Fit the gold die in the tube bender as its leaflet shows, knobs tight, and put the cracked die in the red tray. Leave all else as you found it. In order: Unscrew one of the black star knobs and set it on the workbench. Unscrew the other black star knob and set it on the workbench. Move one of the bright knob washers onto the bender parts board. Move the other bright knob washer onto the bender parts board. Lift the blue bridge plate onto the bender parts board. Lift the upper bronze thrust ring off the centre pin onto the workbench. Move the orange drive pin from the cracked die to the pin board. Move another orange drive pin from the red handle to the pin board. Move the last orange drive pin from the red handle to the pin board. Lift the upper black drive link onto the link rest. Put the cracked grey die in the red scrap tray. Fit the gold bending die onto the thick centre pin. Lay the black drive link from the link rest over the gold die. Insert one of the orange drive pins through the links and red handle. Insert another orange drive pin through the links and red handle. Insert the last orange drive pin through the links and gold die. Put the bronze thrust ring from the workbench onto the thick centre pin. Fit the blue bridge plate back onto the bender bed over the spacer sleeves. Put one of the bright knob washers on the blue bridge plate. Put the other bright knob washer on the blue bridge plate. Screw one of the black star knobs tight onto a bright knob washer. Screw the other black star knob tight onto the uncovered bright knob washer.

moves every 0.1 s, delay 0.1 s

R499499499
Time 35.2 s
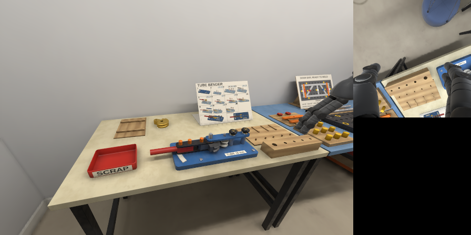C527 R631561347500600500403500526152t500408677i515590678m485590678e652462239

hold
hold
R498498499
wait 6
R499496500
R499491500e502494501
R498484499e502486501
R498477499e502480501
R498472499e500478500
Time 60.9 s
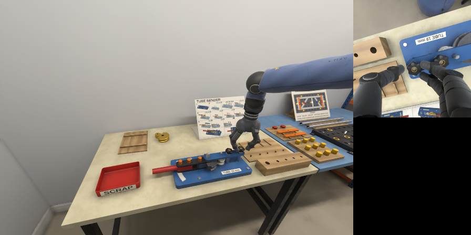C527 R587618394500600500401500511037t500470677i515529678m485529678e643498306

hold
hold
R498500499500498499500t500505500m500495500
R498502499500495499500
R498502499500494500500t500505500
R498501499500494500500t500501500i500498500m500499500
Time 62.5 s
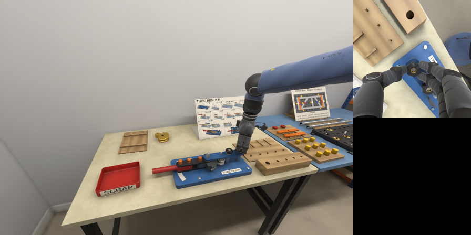C527 R586619395500600500463500407025t500477675i515525677m485524677e635488306

R498497499500457500500
R499498499501477500500
hold
hold
R500498497t500517494i500487496m500486496e504505501
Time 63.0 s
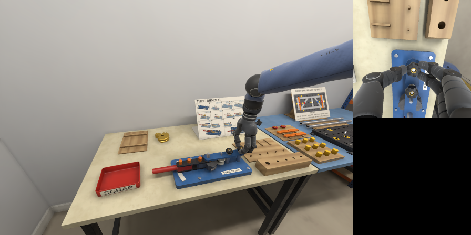C527 R586619395499600500522500402025t500477675i515525677m485524677e631483305

R501498494t500507498i500495499m500494499e509508500
R501499490t500499500i500501500m500501500e513510498
R500499487t500499499i500503500m500503500e514512497
R493500484t500501499i500505500m500505500e514516500
R486501481t500503498i500506500m500506500e515519502
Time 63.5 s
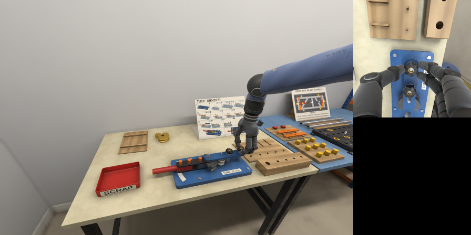C527 R586619393499600501521501402033t500468677i515525677m485524677e636485303

R487501476t500505498m500505500e519521499
R496501472e523521494
R510501473t500508499i500502501m500502501e524516488
R522500479t500509499
R529499493m500501500
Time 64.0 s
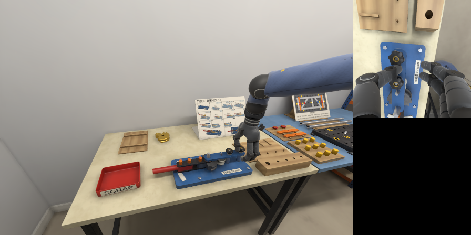C527 R583619382499600501523501403042t500466676i515530677m485530678e647493300

R528499508
R516499519t500499500
R503499525t500497501
R491498524t500494501
R482498520t500489503e481500520
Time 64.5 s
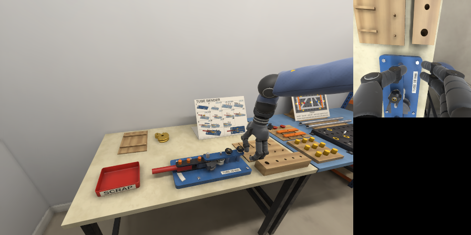C527 R593619386499600500521500402031t500478674i515532678m485531678e648495299

R473498510t500486503
R469499499t500490502
R474500486t500497501
R484499479t500502500
R495498474t500504500
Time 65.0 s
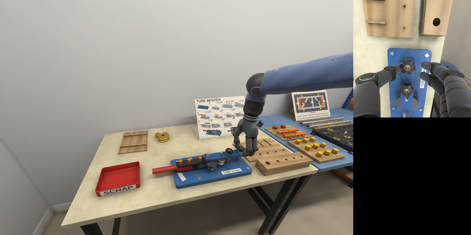C527 R584619390500600500521501402048t500461678i515531678m485531678e643494304

R505499473t500507499
R518499479t500511498
R528499488t500513498e515502485
R533499504t500509498e508502493
R525500518
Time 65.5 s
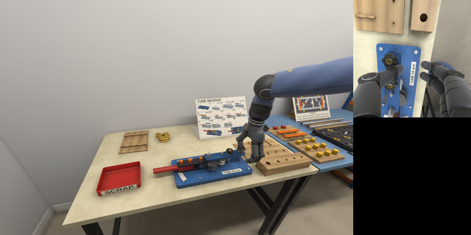C527 R588618380499600501524501403038t500471676i515531678m485531678e650494297

R508500525t500498501
R493498525t500496501
R482497519t500494502
R475497511t500491502
R469498500t500493502
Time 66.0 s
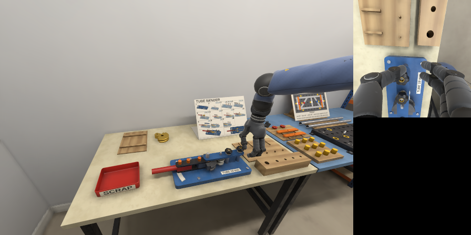C527 R592619391499600500520500402036t500472675i515531678m485531678e645495301

R471499489t500499500e492499507
R482499479t500503499e500498498
R492498474t500505499
R505499473t500507499
R516499476t500511498
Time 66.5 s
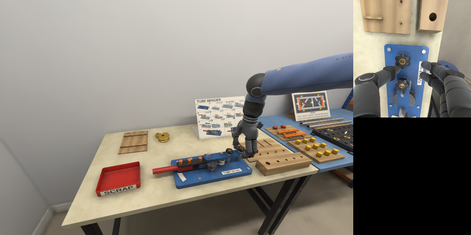C527 R582618386500600501521501402050t500459678i515531678m485531678e644493302

R527499487t500512498
R532500500t500510498
R524500515
R510499524t500498501e490502513
R495498525t500496501e483499518
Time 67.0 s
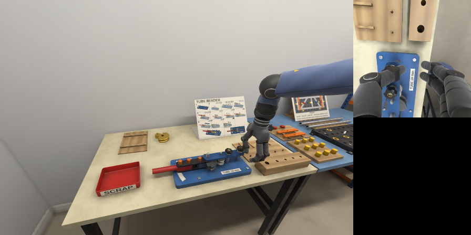C527 R592619383498600501522501402035t500473675i515531678m485531678e650495297

R485497521t500491502e483501520
R476498513t500489503e485502518
R469498503t500489502
R471499490t500496501
R479499481t500501500
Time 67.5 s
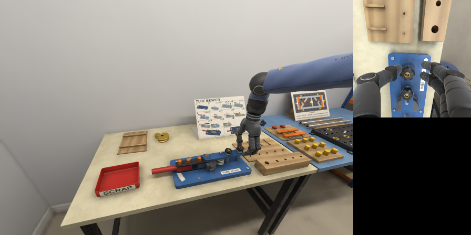C527 R587618392499600500520501402046t500462677i515531678m485531678e642494304

R491498475t500504500
R501499473t500506499
R513499476t500509498
R525499483t500513498e516502483
R531499498t500510498
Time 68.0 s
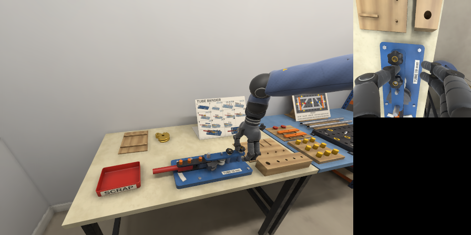C527 R583618382499600501523501403048t500461678i515531678m485531678e648494299

R531499513t500504499
R514500522t500498501
R499499525t500497501
R485497521t500494502
R477497515500500499500t500490502
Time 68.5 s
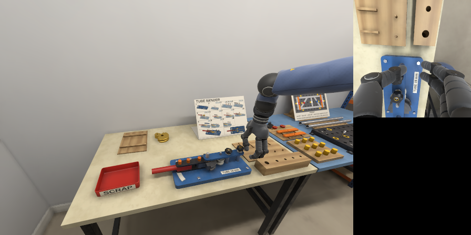C527 R593618388499600500521500402033t500476674i515531678m485531678e648495299

R471498505t500491502e485498515
R470499493t500496501
R478499482t500501500
R488498476t500504499
R500499473t500506499
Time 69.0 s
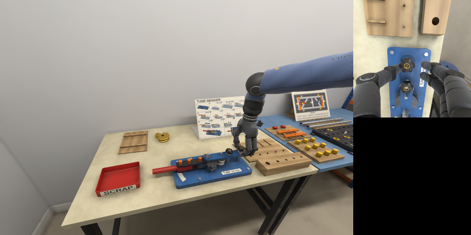C527 R583618389500600500521500402048t500461678i515531678m485531678e643494304

R510499474t500508499
R522500482t500509499
R530500495t500506499e513504487
R525500510e504503497
R515499520t500497500e496504508
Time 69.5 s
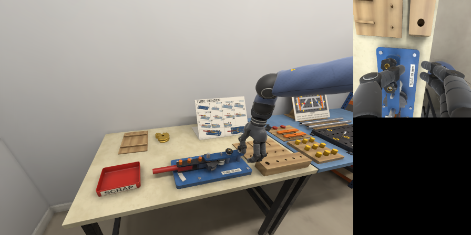C527 R589618381499600501522501402037t500472676i515531678m485531678e650494297

R501498524t500496501e489503516
R490499523t500493501e485502519
R480499516t500493502
R474499509t500493502
R479498507
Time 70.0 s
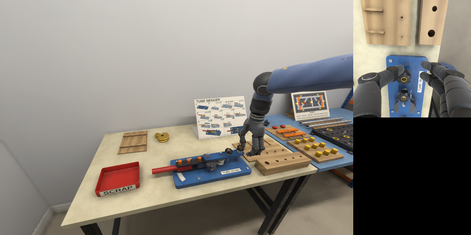C527 R590618391499600500520500402043t500466677i515531678m485531678e644494302

R490496510t500502500
R497497508t500503499
hold
hold
Rt500501500
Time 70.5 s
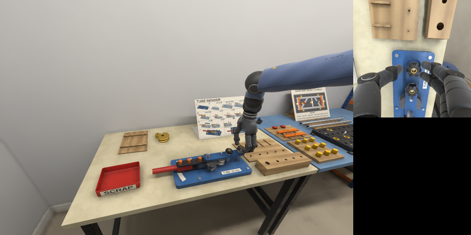C527 R586617395499600500521500402043t500466677i515531678m485531678e640494306

Rt500504500i500496500m500497500
R498499500500497500500t500510500i500495500m500491500
R498501501500495500500t500505500i500495500m500496500
R498501501500495500500t500505500i500495500m500496500
R498501501500494500500t500501500i500499500m500499500
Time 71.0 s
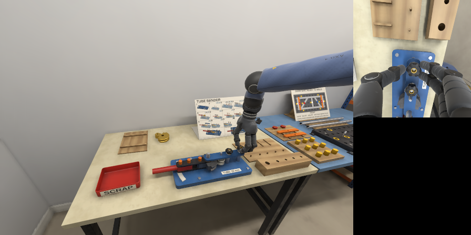C527 R585618396499600500525500403031t500474677i515528678m485527678e640494307

R498500500500488500500t500504499i500497499m500496499
R498500500501481500500t500508497i500493498m500492498e505510503
R497499500501470500500t500513495i500489497m500488497
R498499499500461500500i500489497
R497498499500457500500t500512496i500489497m500487497e497498501
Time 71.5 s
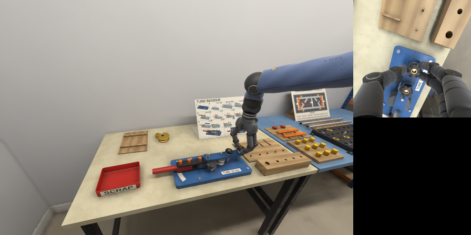C527 R585618396499600500551500414026t500477675i515526678m485526678e641496307

R497497499501456500500e503506501
R498496499501455500500
R498496499500458500500t500511496
R498497499500474500500
R498497500501490500500
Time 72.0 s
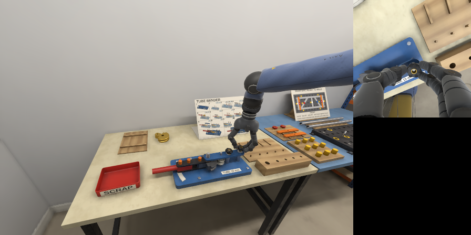C527 R584618395499600499597501475026t500477676i515525678m485526678e639494307

hold
hold
R498485500500500500500
R498473502500502500500
R497473510500513500500
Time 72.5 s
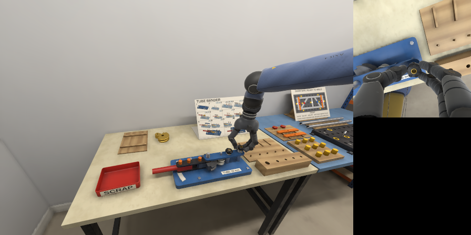C527 R585616395499600500599501484026t500477676i515525678m485526678e639492306

R496484518500526500500
R496495527500537500500t500510496i500491497m500490496
R496503532500544500500t500512496i500490497m500488496
R495509533500547500500e486522527
R495512532500548499500m500489497
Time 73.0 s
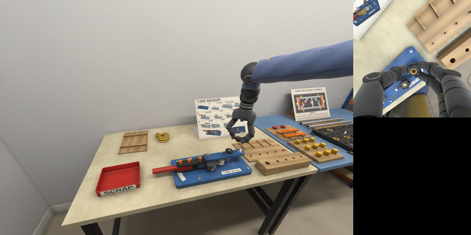C527 R584609406499600500579501438026t500477676i515525678m485525678e635495312

R495515533501548499500
R495518533501547499500
R496524533501547500500e484533529
R495530532501547500500e478526528
R495537529501543499500e479529526
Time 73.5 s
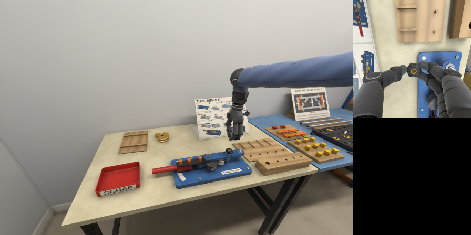C527 R582619424499600500503500400026t500477676i515525678m485525678e627509326

R496541524501536499500e483536525
R498539515501523500500
R499531507501511500500
R499520501
R498512499t500510497i500492498m500490497
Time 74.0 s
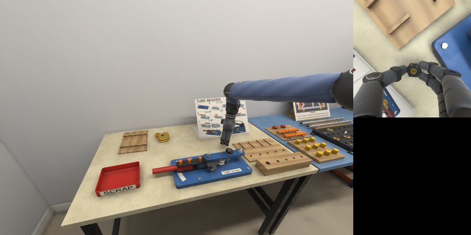C527 R581639434499600499451499413026t500477676i515525678m485525678e620523335

R498505499t500508498i500494499m500492498
Ri500494498
R499500499t500509497i500493498
Rt500510497m500491498
Rt500511496i500492497m500490497
Rt500513495i500491497m500489496
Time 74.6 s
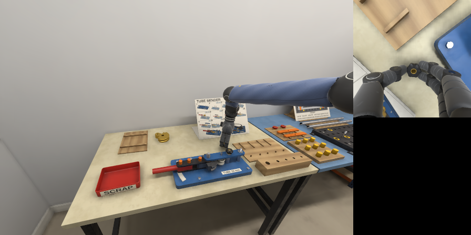C527 R580642435499600500451500413026t500477676i515525678m485525678e621525336

hold
Rm500489497
Rt500509497i500493498m500492498
R499499499t500503499i500498499m500497499
R499498499t500499500i500501500m500501500
R498498499t500498500i500502500m500502500
R498496498t500497500i500503500m500503500
R498488498
R499479499
R499473499t500498500m500499500
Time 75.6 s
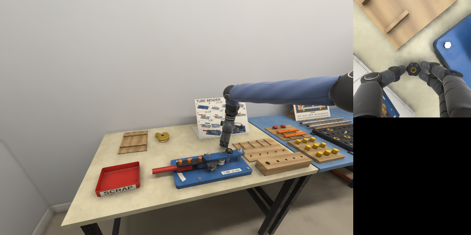C527 R580639434499600500451500413033t500473676i515528678m485529678e621524336

R499471498500501500500t500497500m500499500
R497466493500505500500m500500501e498481494
R495461484500512500500m500501500e499469488
R492458469500523500500m500501500e510469481
R488461455500533500500t500499501e523480477
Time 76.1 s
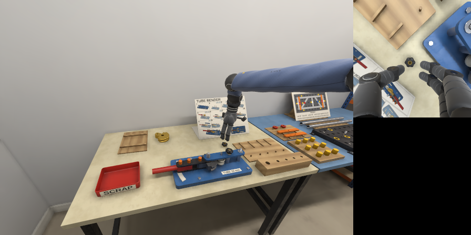C527 R579622430500600501441500419036t500470676i515529678m485529678e621513331

R487470448499538500500e529492477
R487479448499539500500e528498479
R486486449499539501500e526501481
R485491449498539501500
R487497454498535501500e519502485
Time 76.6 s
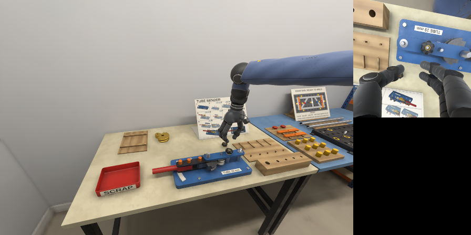C527 R573610404500600502403501475037t500469677i515529678m485529678e636506318

R490505463498528500500e510493487
R493510476499519500500e502488491
R495512489e498491497
R498512496499502501500e496496501
R499511499e497498501
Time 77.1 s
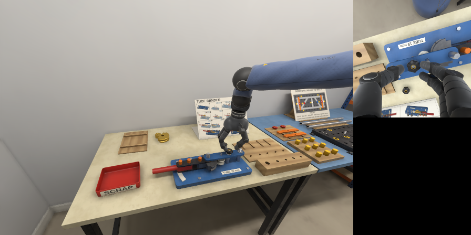C527 R570614391501600500401500511037t500469677i515529678m485529678e641502312

R499508499e498499501
R499503499
R499500499
hold
hold
hold
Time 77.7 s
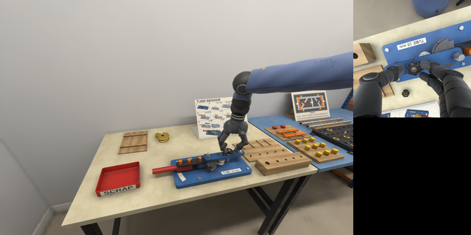C527 R570617390500600500401500511037t500469677i515529678m485529678e640501312

R498500499500497500500t500506499i500496500m500495500
R498502500500495500500
R499502500500494500500
R499501500500494499500t500501500i500501500m500499500
R499500500500486499500t500507498i500494499m500494498
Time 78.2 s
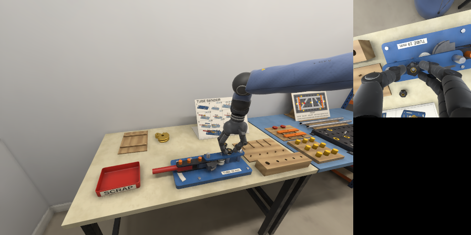C527 R570618391499600500400500504029t500474676i515526678m485526678e639501312

R499500500500476500500t500516494i500487496m500487496
R499499500500464500500t500519493i500484495m500485495e495493499
R499498500500455500500t500514495i500488497m500489497
R498498501500451500500t500517494i500485496m500486496e491488499
R498498501501450500500t500519493i500483495m500484495
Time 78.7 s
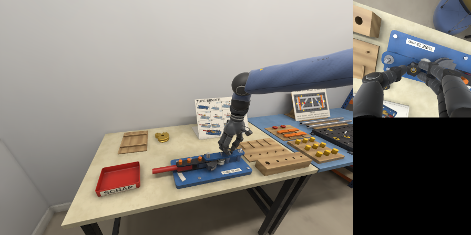C527 R569618391500600500414499448025t500477676i515525678m485524677e637497312

R498498500501449500500t500521492i500481494m500482494e491487499
R498498500501449500500t500521491
R497498500501450499500
R498498500501450499500e489488499
R498498500500456500500
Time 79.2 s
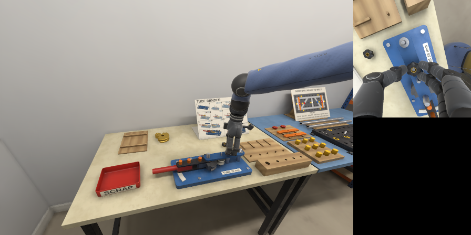C527 R569619392500600500489500401025t500477676i515525678m485524677e632491311

R498498500500474500500
hold
R499498500501499500500
hold
R499498499t500514495i500488496m500488496
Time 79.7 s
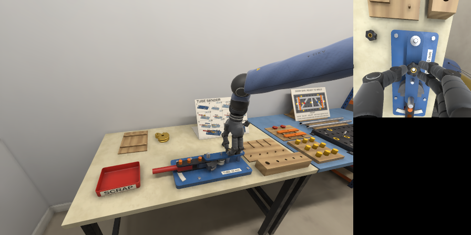C527 R568618392499600500522500402025t500477676i515525678m485524677e630487310

R500499497t500503499i500497499m500497499
R500500494t500499500i500501500m500501500e510510500
R501501491t500498500i500503500m500503500e515514499
R499502487t500499499i500505500m500505500e513513499
R491501484t500498499i500506500m500506500
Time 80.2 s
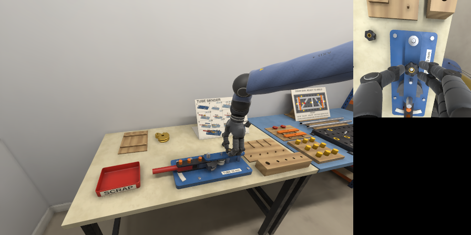C527 R569618390499600501522501402033t500470677i515526678m485525677e633489309

R485501480t500500499
R488501475m500503500
R498501473t500506499
R512501474t500508499m500501501
R523501481t500509499
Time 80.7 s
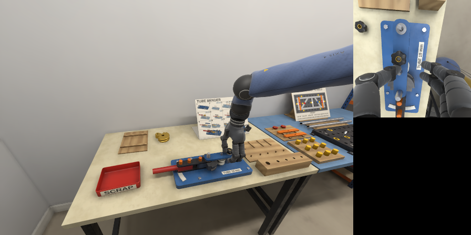C527 R565619379499600501523501403046t500462677i515531678m485530678e637490307

R531500496t500507499
R528500510e508503495
R514499521t500497501
R500498525t500496501
R489498524t500492502
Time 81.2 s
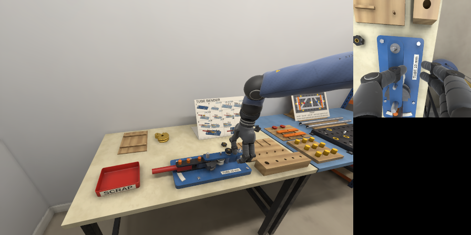C527 R576619382499600500522500402031t500478674i515531678m485531678e641491303

R480499519t500486504
R471499509t500484504
R466500496t500489503
R474500485e494499504
R486498478t500501500
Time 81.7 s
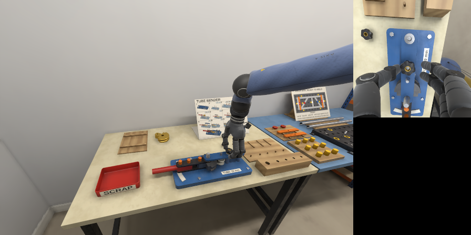C527 R567619387500600500521500402048t500461678i515531678m485531678e635491309

R498498474t500503499
R508500475t500505499
R520500482t500509498
R529499493t500511498
R532499509t500504499e510503492
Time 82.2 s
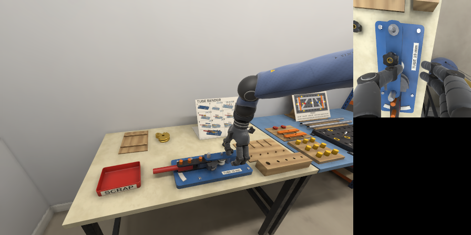C527 R569619376499600501524501403040t500469676i515531678m485531678e640490304

R521500520
R505500526t500495502
R491499525t500493502
R480498520t500489503
R473498512t500487503
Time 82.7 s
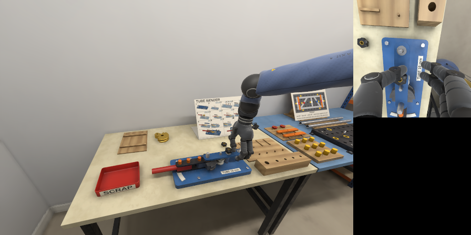C527 R575618386499600500520500402034t500475675i515531678m485531678e639491305

R468499498t500492502
R474500487
R484498480t500502500e501498498
R495498476t500504499e507497492
R507499475t500507499
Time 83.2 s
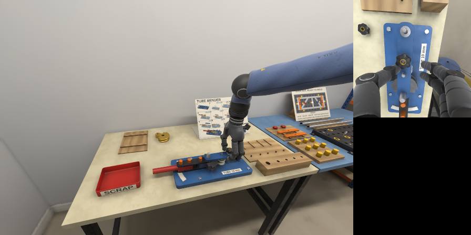C527 R565618383500600501521501402050t500459678i515531678m485531678e635490308

R517499479t500510498
R528499490t500512498
R533499504t500509498
R524499519
R508500526t500497501e491503511
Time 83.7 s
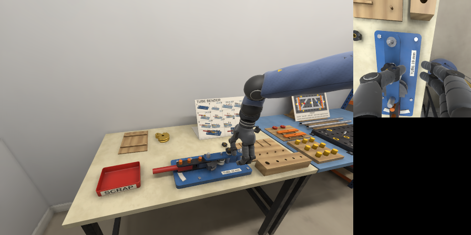C527 R575618378499600501522501403036t500473675i515531678m485531678e643491302

R493499526t500495501
R483498521t500490503
R474498513t500487503
R468498502t500488503
R471500489
